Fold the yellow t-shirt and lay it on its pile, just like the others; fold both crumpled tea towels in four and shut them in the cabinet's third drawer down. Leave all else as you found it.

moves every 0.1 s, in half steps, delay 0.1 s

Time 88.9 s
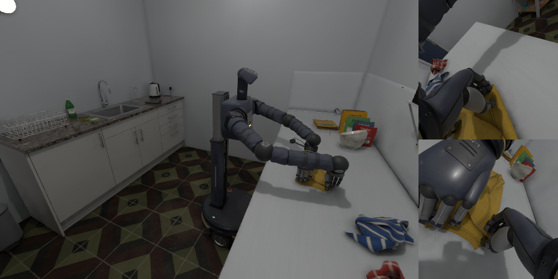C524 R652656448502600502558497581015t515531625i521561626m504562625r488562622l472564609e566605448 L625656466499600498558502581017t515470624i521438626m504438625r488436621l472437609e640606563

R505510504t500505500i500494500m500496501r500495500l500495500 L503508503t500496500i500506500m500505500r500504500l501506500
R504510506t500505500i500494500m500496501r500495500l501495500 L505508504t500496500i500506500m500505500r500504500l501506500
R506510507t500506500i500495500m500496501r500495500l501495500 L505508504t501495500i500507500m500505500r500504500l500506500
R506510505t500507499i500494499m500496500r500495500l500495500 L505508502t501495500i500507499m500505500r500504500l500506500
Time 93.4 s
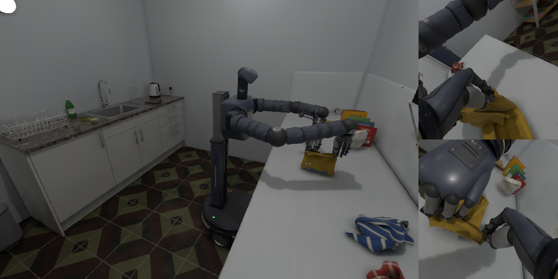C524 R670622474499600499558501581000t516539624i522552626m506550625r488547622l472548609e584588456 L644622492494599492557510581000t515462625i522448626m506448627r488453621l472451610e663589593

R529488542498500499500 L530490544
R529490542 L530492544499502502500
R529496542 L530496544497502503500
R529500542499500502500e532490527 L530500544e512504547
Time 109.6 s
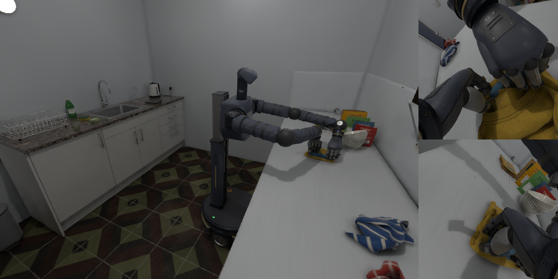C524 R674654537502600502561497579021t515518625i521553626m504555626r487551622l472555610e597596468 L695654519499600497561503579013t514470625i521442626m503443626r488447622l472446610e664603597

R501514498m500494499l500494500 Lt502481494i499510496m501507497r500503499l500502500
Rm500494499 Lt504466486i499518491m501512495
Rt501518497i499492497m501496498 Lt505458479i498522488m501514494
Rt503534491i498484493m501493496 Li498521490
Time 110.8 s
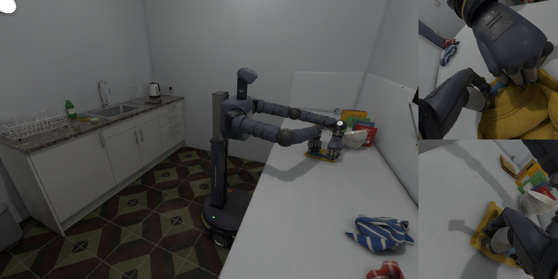C524 R674654537502600502561497579005t514528624i521548625m505548625r487548623l472549610e597596468 L695654519499600498561502579004t515464624i520445625m505446625r487451623l473450610e664603597

hold
hold
Lm500513494
Li499523489
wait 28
R505500504 L506498507
R508484510 L508484510502500501500
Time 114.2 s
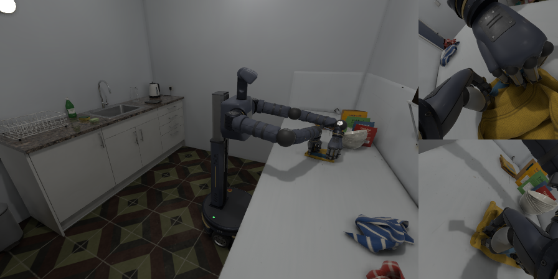C524 R674654537502600502561497579005t514528624i521548625m505548625r487548623l472549610e597596468 L695654519499600498561502580004t516464624i522445626m504447626r487451623l473451610e664603597

R511474514499500502500 L511474514
R509466515m500487493 L509466515i497524489m501514493
R507464514499500502500 L507462514501500498500
R508462512 L506462511503500499500
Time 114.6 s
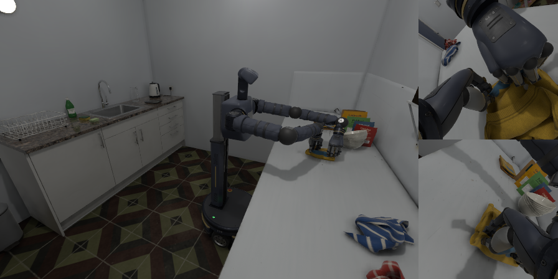C524 R676649540501600501561499579004t514529624i521549625m505549626r487548623l472549610e600593471 L698648522499600498561502580003t516464624i522445626m505447626r487451623l473451610e665600600

R508464512497500501500 L508466512503500499500t504460479
R508466512 L508464512
R505458518496500498500e508468512 L505458518499500497500
R505450522497500497500e506464511 L504452521498500495500i497524488e511476534
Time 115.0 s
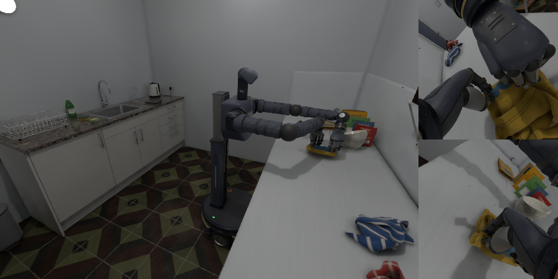C524 R677642542500600500561500579004t514529624i521549625m504549626r487548623l472549610e601590473 L699642525500600500561501580003t516464624i522445626m506447626r487451623l473451610e666597601

R505448524496500494500e507464514 L505448524496500494500e510472537
R505448524496500494500e508464517 L505448524495500496500e510474535
R503448523496500494500 L505448524495500496500
R504448521495500496500 L505448524496500494500
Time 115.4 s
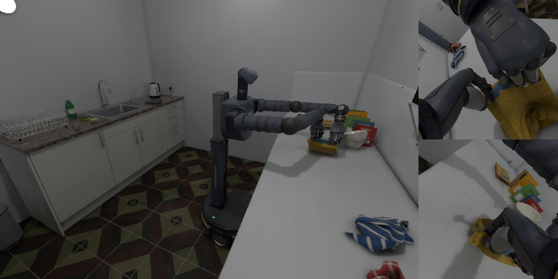C524 R679629547505600497561500579004t514529624i521549625m504549626r487548623l472549610e603580477 L700629530504600497561500580003t516464624i522445626m506446626r487451623l473451610e668590610

R505448524495500496500 L504448521496500494500
R503450523496500494500 L502450521495500496500
R497452516496500494500 L497452516497500497500
R490456508497500497500 L491456509497500497500
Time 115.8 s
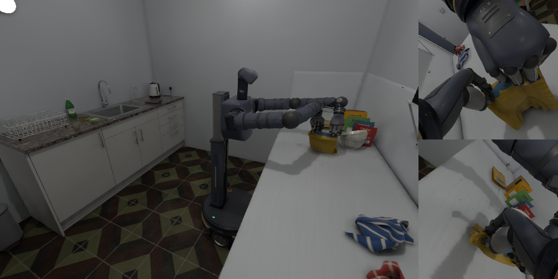C524 R679619552509599494561500579004t514529624i521549625m504549626r487548623l472549610e604574480 L701618534508599493561501580003t516464624i522445626m506446626r487451623l473451610e669586616

R488456503497500497500 L488456503497500497500
R486456502497500497500e489468500 L486458502497500497500
R485456504497500497500e490466502 L486456502497500497500
R487458505497500497500 L487456505497500497500
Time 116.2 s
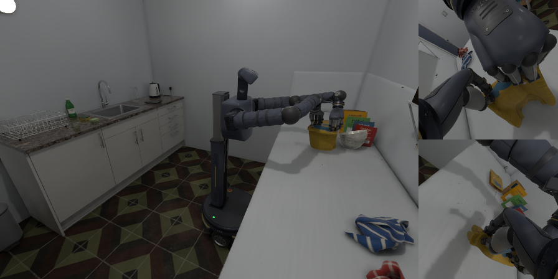C524 R677609553511599492561500579004t514529624i521549625m504549626r487548623l472549610e602567480 L699609535511599491561500579003t516464624i522445626m506446626r487451623l473451610e669583619

R487458505497500497500 L487456505497500497500e497474512
R488460503497500497500 L488460503497500497500
R490474502 L493476501
L497492501
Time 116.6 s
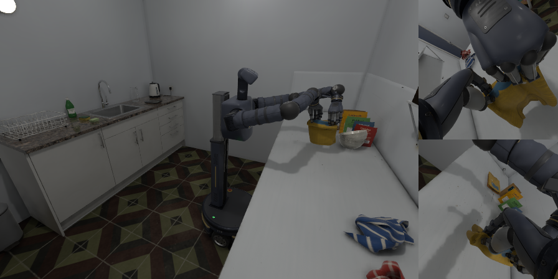C524 R674600553514598490561500579004t514529624i521549625m504549626r487548623l472549610e601563481 L696600536513599489561500579003t516464624i522445626m506446626r487451623l473451610e668578621

hold
R503500499
hold
hold
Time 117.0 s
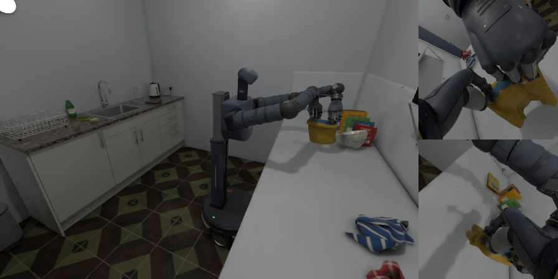C524 R674600553514598490561500579004t515529624i521549625m504549626r487548623l472549610e601563481 L696600536513599489561501579003t516464624i522445626m506446626r487451623l473451610e668578621

hold
hold
hold
hold
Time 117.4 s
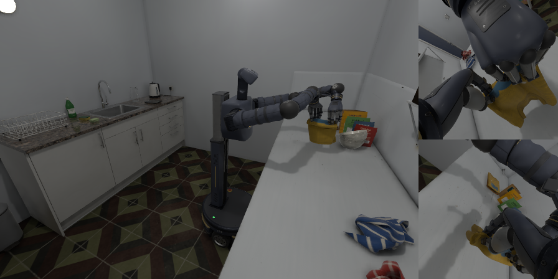C524 R674600553514598490561500579004t515529624i521549625m504549626r487548623l472549610e601563481 L696600536513599489561501579003t516464624i522445626m506446626r487451623l473451610e668578621

hold
hold
hold
hold
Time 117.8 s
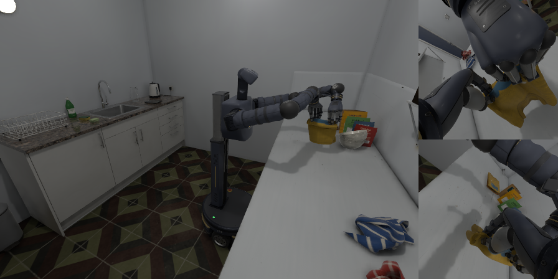C524 R674600553514598490561500579004t515529624i521549625m504549626r487548623l472549610e601563481 L696600536513599489561501579003t516464624i522445626m506446626r487451623l473451610e668578621

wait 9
B500500498
B500500494
B500500487
L498500499501500498500 B500500479
L497500497 B500500472
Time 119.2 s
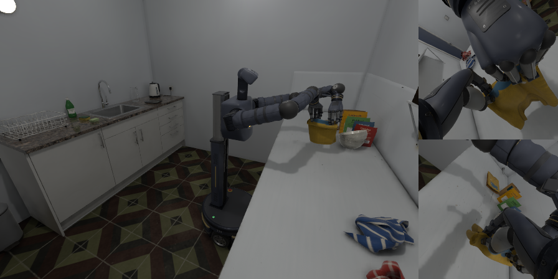C524 R674600550514598489563500578004t514529624i521549625m504549626r487548623l472549610e597563479 L695600533513599489563501578003t516464624i522445626m506446626r487451623l473451610e670578616

Lt504460478 B500500465
B500500459
B500500453
R498500499 B500500447
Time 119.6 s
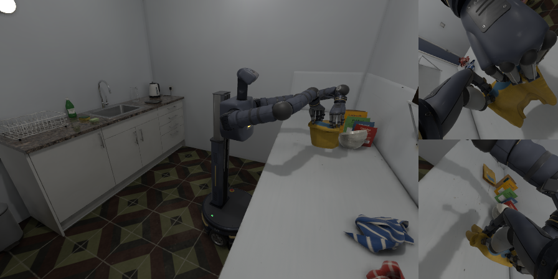C524 R670600539513598488570500572004t514529624i521549625m504549626r487548623l472549610e588563475 L690600519512598488570500572003t517464624i522445626m506446626r487451622l473451610e672578606

R497500497 L499498497 B500500442
B500500437
L496500498 B500500433
B500500428
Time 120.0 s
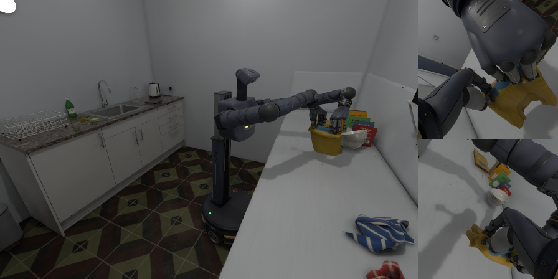C524 R661600518510598486581500559004t513530624i521548625m504549626r487548623l472549610e569563469 L677600495510598486581500559003t517463624i522445626m506447626r487452622l473451610e674578584

B500500425
L498498499 B500500422
L498498499500502500500 B500500419
Rt508542480 B500500417
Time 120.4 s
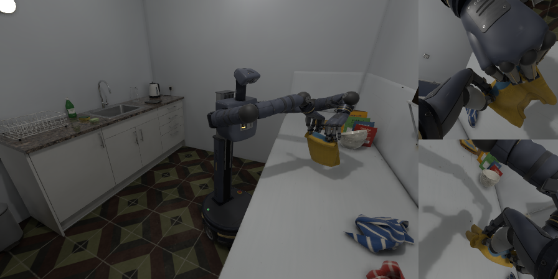C524 R640600491506599484593500536004t512530624i521548625m504549627r487549623l472549610e536563467 L650600465506599484593500536002t518463624i522445626m506447626r488452622l473451610e669578547

R497498501r501498499 B500500416
B500500415
B500500414
Lm499514493 B500500415
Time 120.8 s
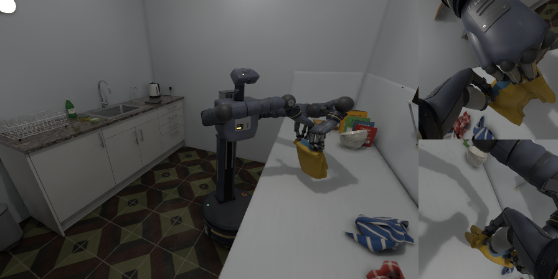C524 R614600470502599483599500512004t511530624i521548625m504549627r487549623l472549610e507563474 L617600442502599483599500511002t519463624i522445626m506447626r488452622l473451610e656578517

B500500417
Li497525488m501514493 B500500418
Rt509542480 Lt502460478i497526488 B500500420
B500500423
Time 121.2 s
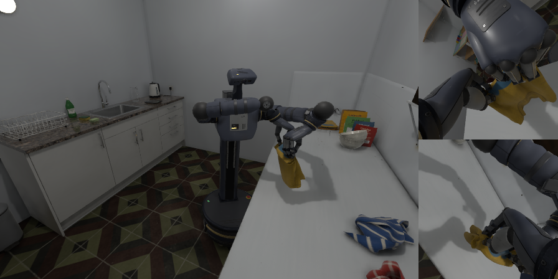C524 R584600457498599483599500487003t511530624i521548625m504549627r487549623l472549610e482563487 L580600429498599483599500486001t520462624i522444626m504449626r488453622l473451610e637578492

Lm499513493 B500500427
B500500431
B500500435
B500500440
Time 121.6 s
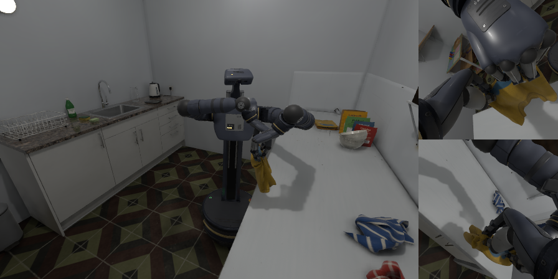C524 R556600452494599484594500466003t510530624i521547625m504549627r487550623l472549610e463563503 L546600426494599484594500465001t521462624i522444627m507449626r488453622l473451610e616578476

L502500501 B500500445
R502500501r502492496 B500500451
B500500457
B500500463
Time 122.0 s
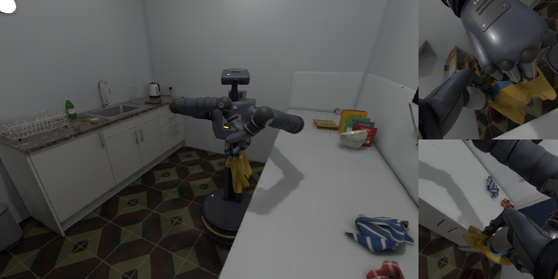C524 R537600452492599485588500452003t509530624i521547625m504549627r487550623l472549610e454563513 L523600427492599485588500452001t521462624i522444627m507449626r488453622l473451610e602578468

R503498499 B500500470
L502498501t500461478 B500500477
L504498500 B500500484
R504500502 L504500500500498500500 B500500491
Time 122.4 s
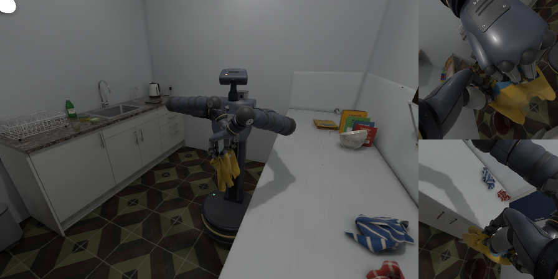C524 R525600453491599486583500444003t509530624i521547625m504549627r488549623l472549610e448563522 L509600430490599486583500444000t521462624i522444627m507449626r488453622l473451610e591578463

B499500497
B495500500
L502498501 B490500500
B483500500
